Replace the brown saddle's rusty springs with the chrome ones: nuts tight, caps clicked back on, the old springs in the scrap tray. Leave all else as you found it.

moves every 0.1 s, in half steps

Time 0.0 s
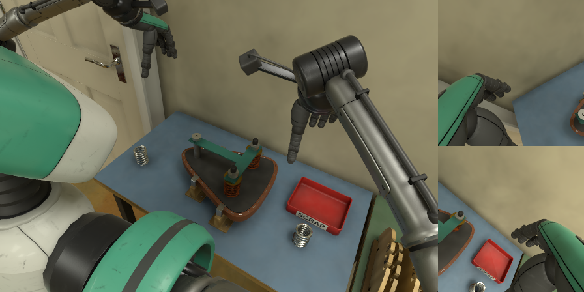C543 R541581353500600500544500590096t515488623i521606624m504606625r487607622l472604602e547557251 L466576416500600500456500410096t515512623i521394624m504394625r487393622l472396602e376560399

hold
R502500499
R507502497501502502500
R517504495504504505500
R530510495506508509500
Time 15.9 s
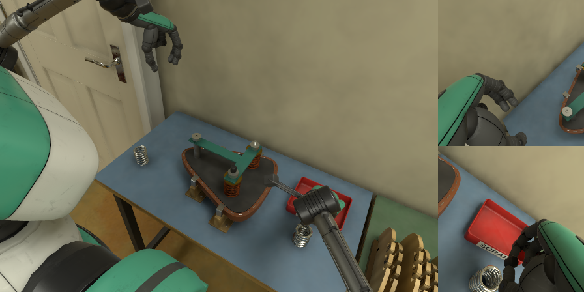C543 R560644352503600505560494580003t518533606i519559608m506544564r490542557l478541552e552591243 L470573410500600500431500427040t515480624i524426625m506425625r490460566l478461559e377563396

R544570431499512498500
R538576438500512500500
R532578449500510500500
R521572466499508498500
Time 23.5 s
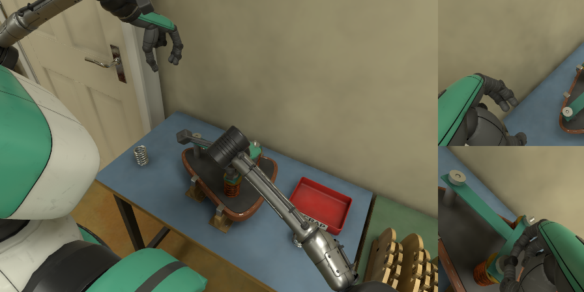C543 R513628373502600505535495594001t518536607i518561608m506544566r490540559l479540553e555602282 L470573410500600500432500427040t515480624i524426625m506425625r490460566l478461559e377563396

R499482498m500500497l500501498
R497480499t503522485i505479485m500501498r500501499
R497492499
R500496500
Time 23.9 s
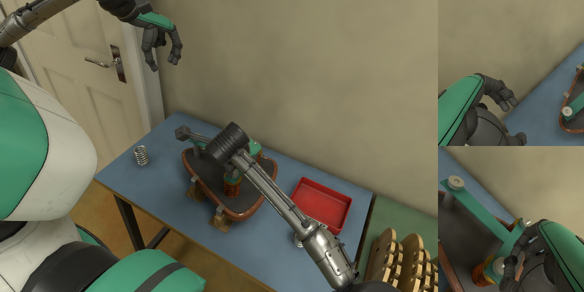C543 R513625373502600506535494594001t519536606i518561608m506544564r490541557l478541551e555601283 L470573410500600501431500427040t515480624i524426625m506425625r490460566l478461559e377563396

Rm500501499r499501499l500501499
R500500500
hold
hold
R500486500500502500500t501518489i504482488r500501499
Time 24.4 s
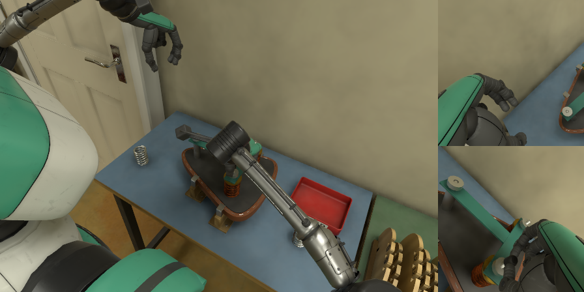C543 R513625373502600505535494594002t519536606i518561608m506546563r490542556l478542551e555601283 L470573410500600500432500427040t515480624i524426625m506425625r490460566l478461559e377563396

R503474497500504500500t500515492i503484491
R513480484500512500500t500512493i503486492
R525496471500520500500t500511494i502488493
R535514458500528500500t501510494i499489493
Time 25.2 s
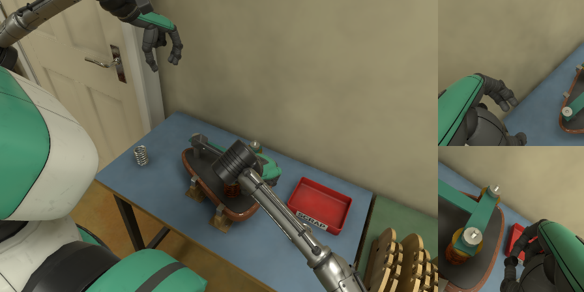C543 R525629360503600505564494576003t517535606i518561608m506546563r490543555l478542550e556600270 L470573410500600500431500427040t515480624i524426625m506425625r490460566l478461559e377563396

R544546453497538499500i501492496
R543548451499538498500
R543550451499538498500t501507497
R542552453499540498500
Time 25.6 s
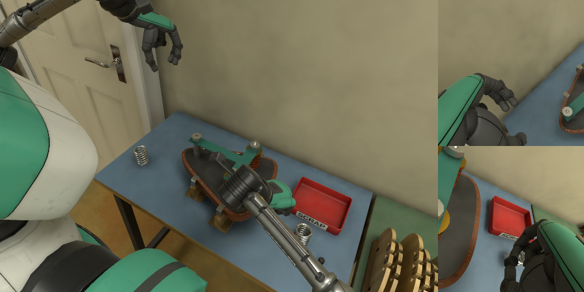C543 R534639350505600504583494556003t517535606i518561608m506546563r490543555l478542550e556600261 L470573410500600500432500427040t515480624i524426625m506425625r490460566l478461559e377563396

R541552456500540500500
R539554457500538500500
R538556455497538499500
R537558458497538499500
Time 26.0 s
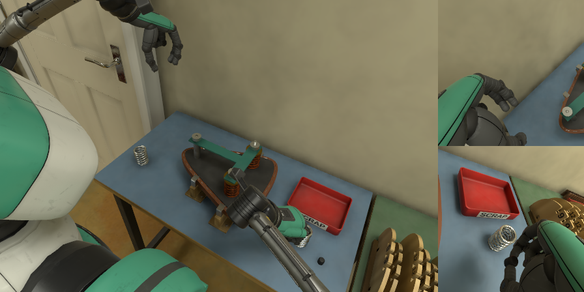C543 R543651341505600502595495530003t517535606i518561608m506546563r490543555l478542550e555601255 L470573410500600500432500427040t515480624i524426625m506425625r490460566l478461559e377563396

R534560461499538498500
R528562468499536498500
R522562474499534498500
R513554484500524500500
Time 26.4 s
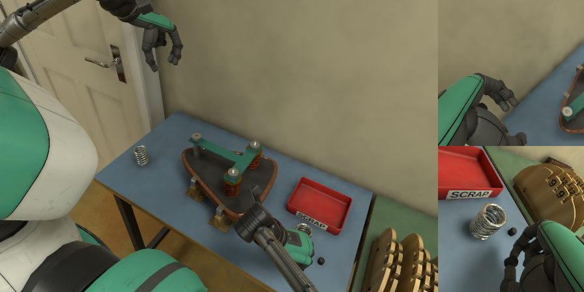C543 R549664334506600500600494504003t517535607i518561608m506546563r490543555l478542550e554604255 L470573410500600500432500427040t515480624i524426625m506425625r490460566l478461559e377563396

R506544493500514500500e499514513
R501532497
R500522500
R498510501500500500500
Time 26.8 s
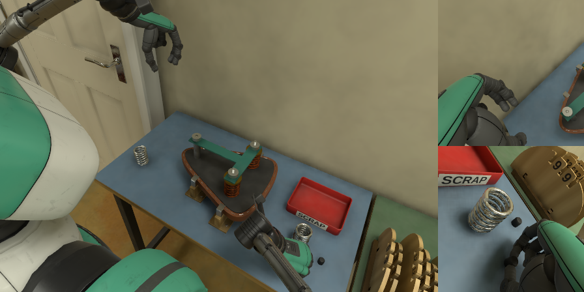C543 R550671333505600500600495498003t517535607i518561608m506546563r490543555l478542550e553607256 L470573410500600500432500427040t515480624i524426625m506425625r490460566l478461559e377563396

R498504501
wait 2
Rt501505497i501494497
Rt500502499i500498499
Rt500499500i500501500
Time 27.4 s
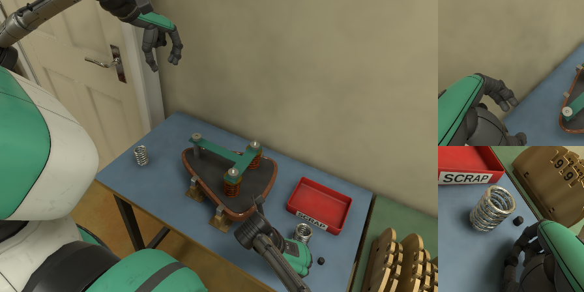C543 R550672333505600500600495498003t517535606i518561608m506546563r490543555l478542550e553607256 L470573410500600500431500427040t515480624i524426625m506425625r490460566l478461559e377563396

Rt500499500
Rt500498500i500502500
Rt500497501i500502500
Rt500494501i499505499m500499502r500499501l500499501
Rm500499505r500499502l501497503
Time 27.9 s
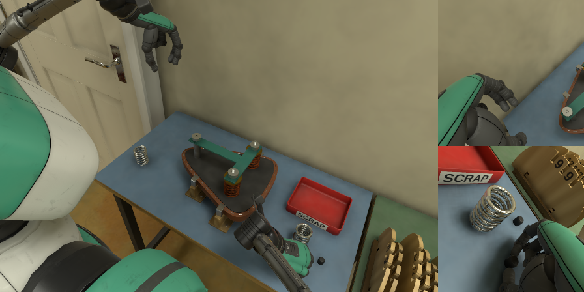C543 R550672333505600500600495498009t517531607i518564608m506545563r490543556l478542550e553607256 L470573410500600500432500427040t515480624i524426625m506425625r490460566l478461559e377563396

Rt500496500m500499506r500499505l500498504
Rt500498499i500501500m500500506r500499504l501498506
R500496500m500500506r500499507
R500486500m500499505l501500504
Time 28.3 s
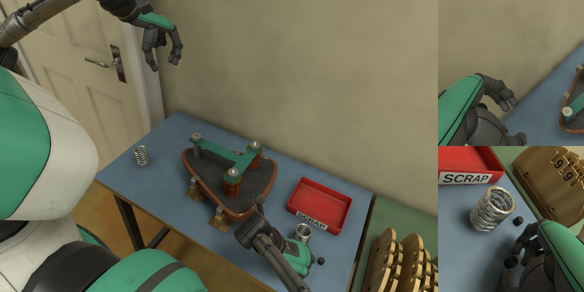C543 R550671333505600500600495498014t517527606i517567607m506544571r490541562l479539557e553607256 L470573410500600500432500427040t515480624i524426625m506425625r490460566l478461559e377563396

R500470500500498500500m500499504r500499505
R500450504500490500500r500500502l500500502
R496434512501478502500
R491428532500466504500
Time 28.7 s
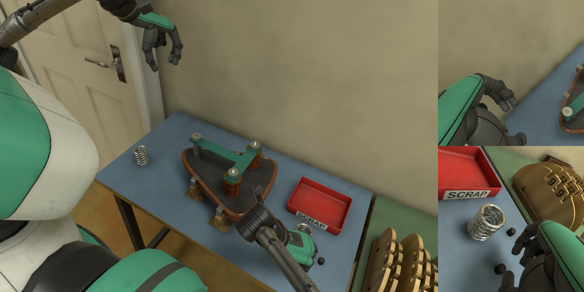C543 R549660335505600501600495509013t517527606i517567607m506543574r490540566l478539559e554603254 L470573410500600500432500427040t515480624i524426625m506425625r490460566l478461559e377563396

R486428551498458505500
R479440568498456505500
R477456578500456504500
R477480573500460504500
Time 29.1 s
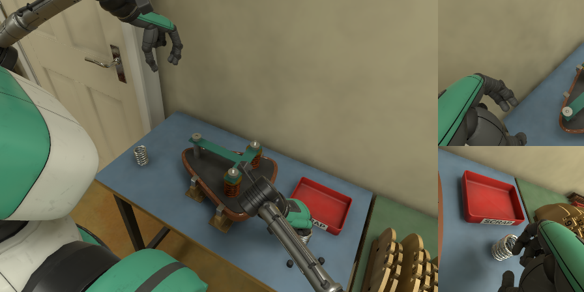C543 R545649349502600500592498539013t517527606i517567607m506543574r490540566l478539559e555602259 L470573410500600500432500427040t515480624i524426625m506425625r490460566l478461559e377563396

R481498561500466504500e502506533
R488514541501476504500
R495520521503484501500
R498516505
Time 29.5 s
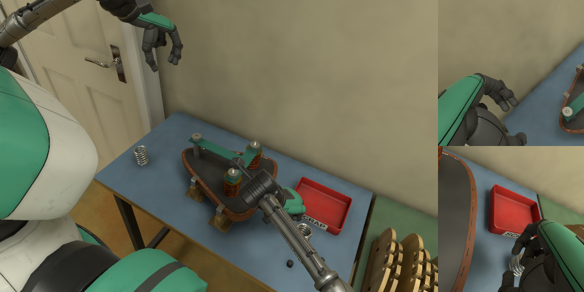C543 R543652357500600500584500554013t517527606i517567607m506543574r490540566l478539559e555604264 L470573410500600500432500427040t515480624i524426625m506425625r490460566l478461559e377563396

R500506500500496500500
hold
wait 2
Rt501498504i500504506m500500504
Rt501488513i500515515m499504522
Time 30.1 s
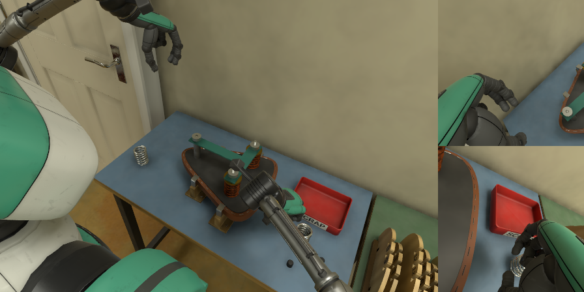C543 R543652357500600500584500555014t517526607i517568609m506543575r490540566l478539559e555604264 L470573410500600500432500427040t515480624i524426625m506425625r490460566l478461559e377563396

Rt502473518i502529517m498527543
Rt499468513i505532510m499552545
Rt499473504i505520503m500557529
Rt497485499i505510499m502538509
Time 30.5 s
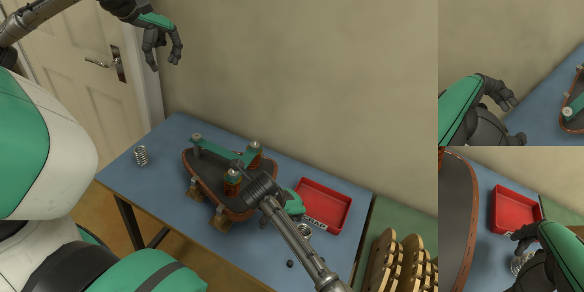C543 R543652357500600500584500555086t517495624i521603625m505588625r490540566l478539559e555604264 L470573410500600500432500427040t515480624i524426625m506425625r490460566l478461559e377563396

Rm502519500
hold
hold
R500496500500502500500i500498501m500499500
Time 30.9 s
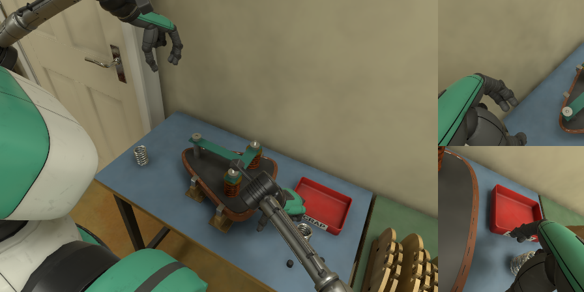C543 R543652357500600500584500555096t515488623i524606624m507606625r490540566l478539559e555604264 L470573410500600500432500427040t515480624i524426625m506425625r490460566l478461559e377563396

R499484503500504500500t500505501i500491501m500493500
R498466505500508500500t500511501i500485501m500488500
R494442517500516500500t500512501m500488500
R488424530500522500500t500513500i500490499m500488500
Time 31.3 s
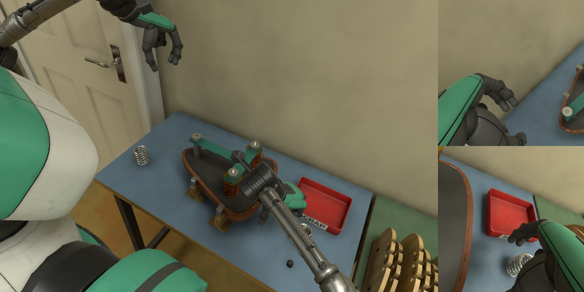C543 R542646358500600500587500549081t515498624i524592626m507596625r490540566l478539559e555603268 L470573410500600500432500427040t515480624i524426625m506425625r490460566l478461559e377563396

R482418548500526500500t500512500i500489500m500488500
R477418561501526502500t500513500i500488500m500488500e490488607
R474424570498528501500t500513500i500488500m500488500e487462615
R472430577498528501500t500511500i500495500m500490500e480438613
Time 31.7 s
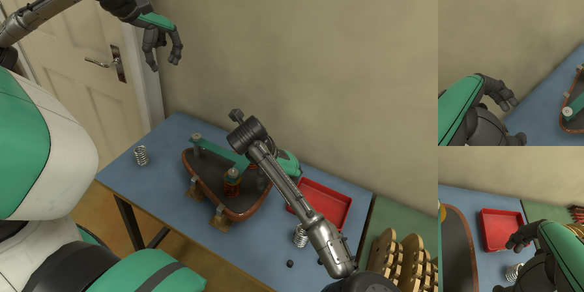C543 R538629370500600500595500531052t515512624i524579625m506581625r490540566l478539559e554600289 L470573410500600500432500427040t515480624i524426625m506425625r490460566l478461559e377563396

R473436584500528500500t500503500i500496500m500495500e470430609
R470444587502526499500t500502500i500498500m500497500e460424600
R468458588500526500500i500499500e448424593
R470470587500526500500t500506499i500497499m500497499r500500499l501500499e437426587
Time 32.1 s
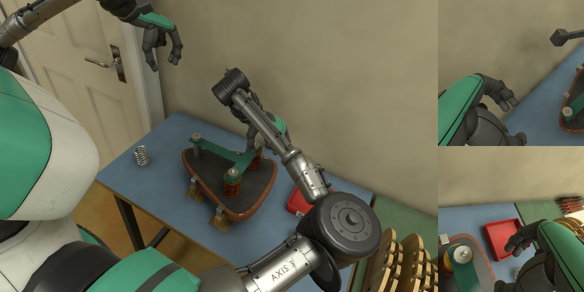C543 R532617388500600500599501511043t515517624i524575625m506575625r490540566l478539559e545585310 L470573410500600501432500427040t515480624i524426625m506425625r490460566l478461559e377563396

R476492572500522500500t499500500i500499500m500499500r500500501l501500500e443450568
R484514552502516499500t500505500i500497500m500497500r500500499e456474547
R491540527502510499500t500499501i500501501m500501501r500500501l500500501e475488525
R498552512502506499500e490492508
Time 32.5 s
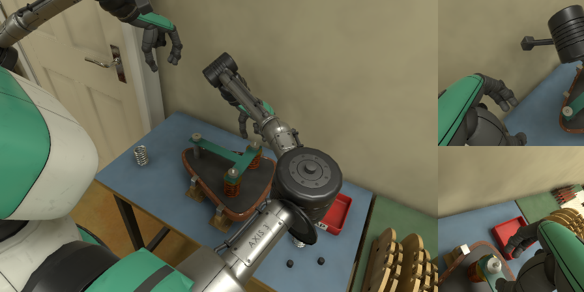C543 R529618399500600499600500499037t515520624i524573625m506573625r490540565l479539559e536577322 L470574410500600500432500427040t515480624i524426625m506425625r490460566l478461559e377564396

R501548502t500498500e496488501
R499538498e499488498
R499516498
R499506498
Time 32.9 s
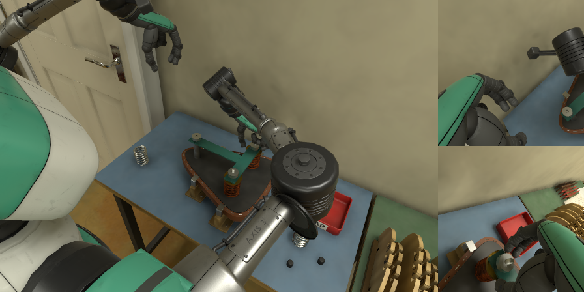C543 R529628400500600500600500497040t515519625i524574626m506575626r490540566l479539560e535575322 L470573410500600500431500427040t515480624i524426625m506425625r490460566l478461559e377563396

hold
R500500500
Rt500504500i500496500m500497500
R504500500t500509500i500490500m500491500
R507498502t500513500i500487500m500487500
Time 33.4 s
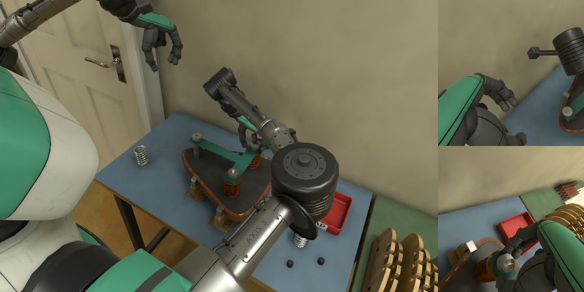C543 R529628400500600500600500497029t515524625i524569626m506569626r490540566l479539560e535575322 L470573410500600500432500427040t515480624i524426625m506425625r490460566l478461559e377563396

R507498502t500512500i500487500m500487500
Rt500501499i500497499m500499499
Rt501508497i499496498m500499498r500500498l500500498
Rt502516494i498494496m499496496r500500497
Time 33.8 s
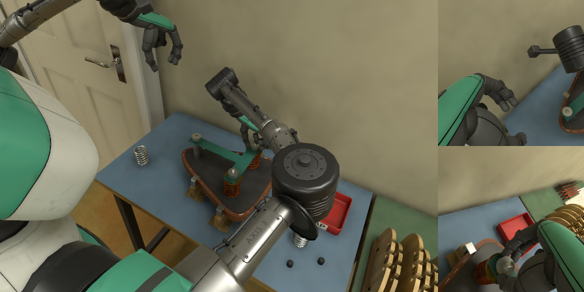C543 R530628400500600500600500497021t515528624i524564626m507565625r490540565l479539559e535575322 L470573410500600500432500427040t515480624i524426625m506425625r490460566l478461559e377563396

Rt502518494i498492497m499493497l501500497
R499498498500496500500t502518495i499490497m500492497r500500497l501501497
R502498499502468499500i499489497r500500497
R502496499502436499500m500492497l501501498
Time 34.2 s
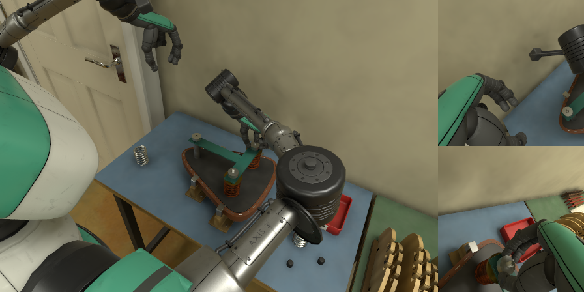C543 R530628400500600500599500513019t515529624i524563625m506564624r490540562l479540555e537575320 L470573410500600500431500427040t515480624i524426625m506425625r490460566l478461559e377563396

R503496501502420499500t501518494r500500497l500500498e546494443
R503498501502418499500t501520493i498489497m499491497l500500498
R503496501503418501500t502523492i498488497m500491497r500500497l500500498
R504496500503418501500t502526491i498487496m500490496r500501497l500501498e538504438
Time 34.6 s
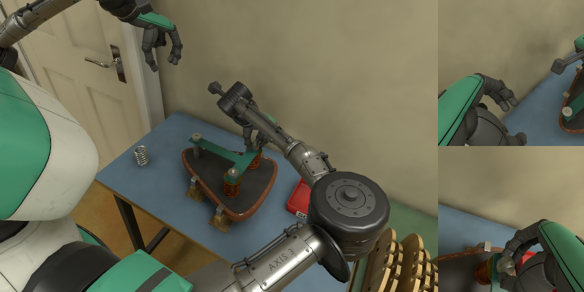C543 R529628400500600500580500561019t515529624i524563625m506563625r490540559l479540553e546575308 L470573410500600500431500427040t515480624i524426625m506425625r490460566l478461559e377564396

R504498500502418499500
R504496500502424499500
R504496500501450502500r499501499l500501499
hold
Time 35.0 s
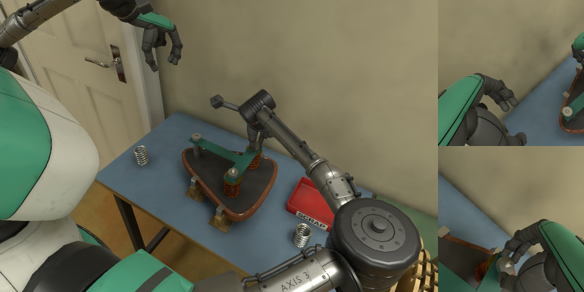C543 R529628400500600500540500592018t516529624i525563626m506563625r490541557l478541552e551577298 L470573410500600500432500427040t515480624i524426625m506425625r490460566l478461559e377564396

hold
Rr500501499
Rt501520493i497490496m500493497
Rt500507498i499497499m500498499
R503496501t500499500i500501500m500501500r500499500
R503494501t500499500m500501500
R503494503t500499500i500502500m500502500
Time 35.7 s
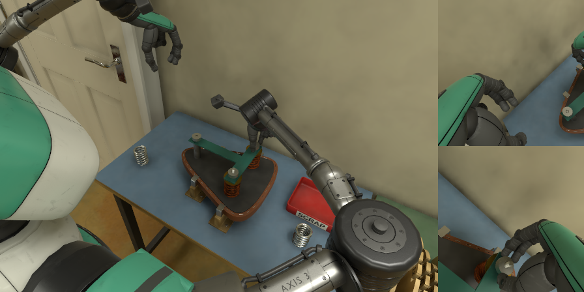C543 R530628400500600500539500592022t516527624i525564626m506564625r490542556l478542551e552577298 L470573410500600500432500427040t515480624i524426625m506425625r490460566l478461559e377564396

R504498509t500499500i500502500m500502500
R507502517t500496500i500507500m500506500r500500502l500499501
R520504518t499493499i499509500m500509500r500499504
R533502517r500499503l501498505
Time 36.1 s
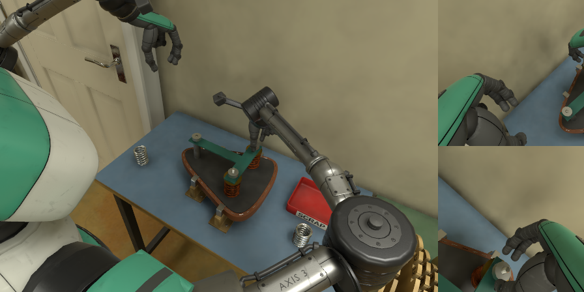C543 R531627403500600500539500592038t516516625i525570626m506569625r490541558l478541552e551578299 L470573410500600501431500427040t515480624i524426625m506425625r490460566l478461559e377564396

R534502525r500499506l501499503e495498509
R524502534t499505499l501498504e488496524
R503500540t500508500r500500504l500499504
R482500535t502509500r500500502
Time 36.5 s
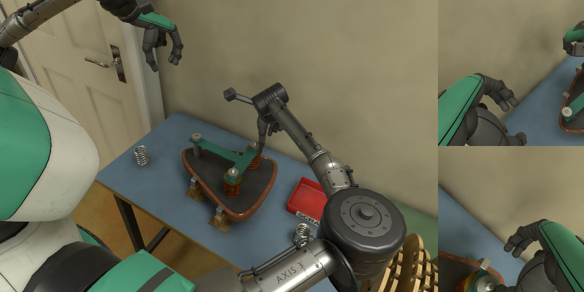C543 R536628408500600500539500592044t511515624i524574626m506574625r490540564l479539557e549578304 L471573410500600501431500427040t515480624i524426625m506425625r490460566l478461559e377563396

R465500520t504507500r500500502l500500503
R458500502t505503500r500500502
R464498480t505500501
R478498466t504497501
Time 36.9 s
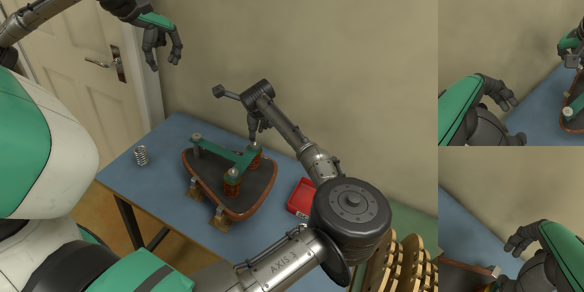C543 R529628410500600500539500592032t516527623i524574626m506574625r490540566l479539560e548577306 L470573411500600500432500427040t515480624i524426625m506425625r490460566l478461559e377563396

R499500460t502492502
R518500463t499489502
R534500478t495488502
R543502494t490490501e506498487
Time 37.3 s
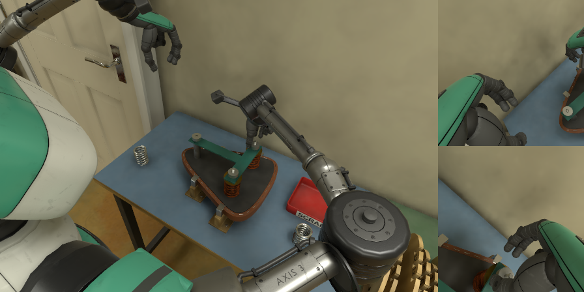C543 R529627404500600500539500592038t525521625i524574626m506574625r490540566l479539560e550578300 L470573410500600500432500427040t515480624i524426625m506425625r490460566l478461559e377563396

R543502516t489497500e498498505
R530500531t489504499e490498519
R505500539t493509499
R482498537t498510499
